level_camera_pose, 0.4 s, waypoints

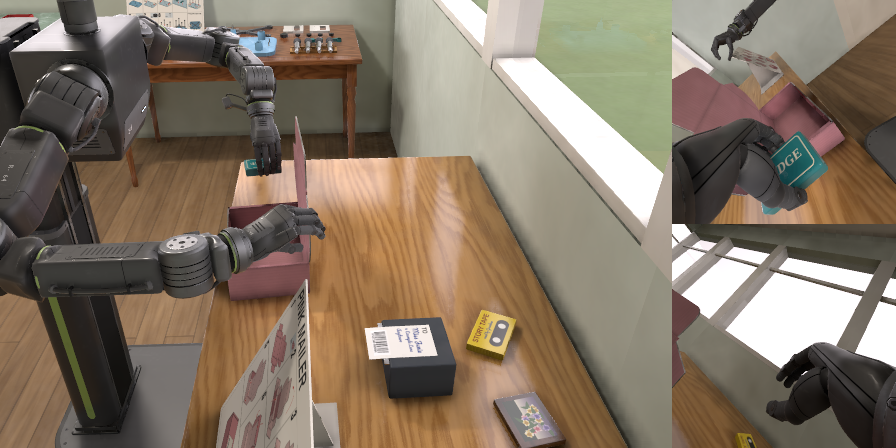R -54 508 777, 59 64 50, 57 -76 29, 26, tips 12 20 105, 18 58 106, 3 59 105, -10 59 102, -23 61 92. L -184 636 1283, 0 100 0, -20 0 98, 51, tips 12 -7 105, 17 -71 105, 3 -71 105, -11 -71 102, -24 -90 84. Base. Camera 1567, 0 53 85, 100 1 0
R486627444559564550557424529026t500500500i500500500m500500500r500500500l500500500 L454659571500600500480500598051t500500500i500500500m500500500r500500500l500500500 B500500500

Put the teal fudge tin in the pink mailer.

R486627444559564550558424529026 L458664542500600500484500599036t500481498i500511499m500506499r500502500
